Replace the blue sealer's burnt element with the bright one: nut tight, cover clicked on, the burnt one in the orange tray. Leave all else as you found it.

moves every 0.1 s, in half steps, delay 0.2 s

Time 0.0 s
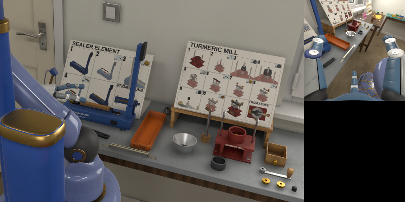C529 R452680558594530517505536407142t500418647i571541647m429541647e409609487

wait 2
R504502501500502500500
R511506501501504502500e507496515
R517510501501508504500e513492525
R523514501502512506500e518488534
R530518501503514508500e522486541
R536520501503516508500e531484547
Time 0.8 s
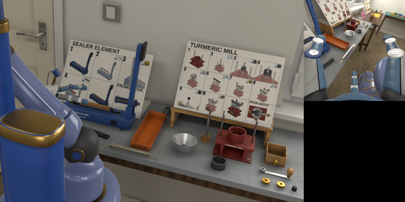C529 R455682558594532512499537407142t500418647i571541647m429541647e411608492

R540520499503518509500e539482552
R542520499506522513500e548478555
R545520495509524514500e556476555
R546520493516530516500e566476552
R539518491530538520500e576472544
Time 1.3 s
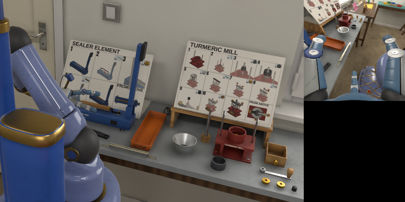C529 R465687557592540497479540411142t500418647i571541647m429541647e421603505

R528516489550552523500e585468533
R516514484567566524500e589466519
R506508485575576521500e588466504
R499502490578584520500e585468490
R497496497584594522500e585466471
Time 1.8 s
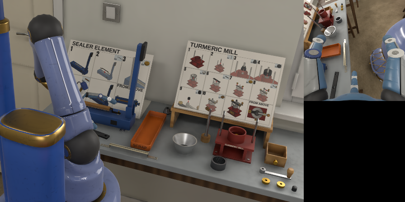C529 R471692554575562479435564458142t500418647i571541647m429541647e442595512

R498494507587600528500e583466451
R500490519591608533500
R501482534593614538500
R504468543592616543500
R510452549589618544500
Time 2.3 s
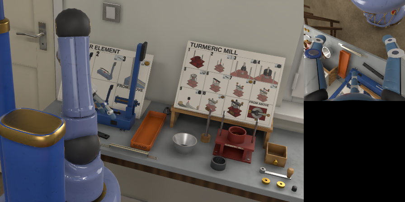C529 R469690557536593489437532571142t500418647i571541647m429541647e462587498

R517438549581614547500e531494392
R524428547575608548500e511500395
R532422540571600548500e498506399
R535418535565592548500e492510408
R539418527560582547500e485514417
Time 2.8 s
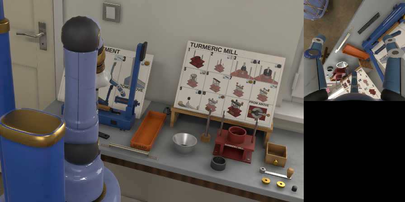C529 R473674571508592539533460586142t500418647i571541647m429541647e469586472

R540422518555570543500
R539428508549558538500
R533438504541548533500
R526450502532538527500
R521460499525526519500
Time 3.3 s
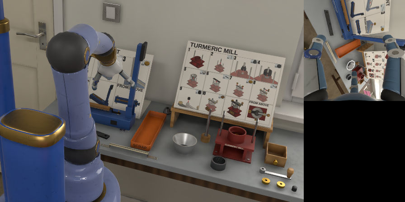C529 R483654576511569572586458527142t500418647i571541647m429541647e463590454

R515474499516516511500
R508486499508508506500
R503496501503504501500
hold
hold
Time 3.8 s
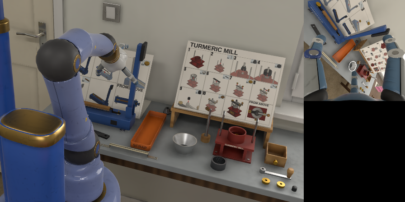C529 R486647577515560578593465509142t500418647i571541647m429541647e460591450

hold
B502506500
B505518500
B509531500
R494500502500500500500 B512542500
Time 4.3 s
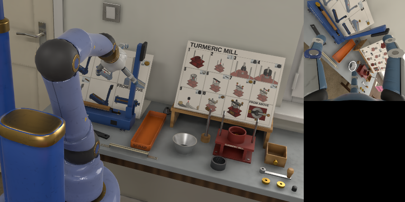C529 R484647578515560578593465509142t500418647i571541647m429541647e457591452

B515549500
B516553499
B516553499
B514548500
R502500499 B512539500
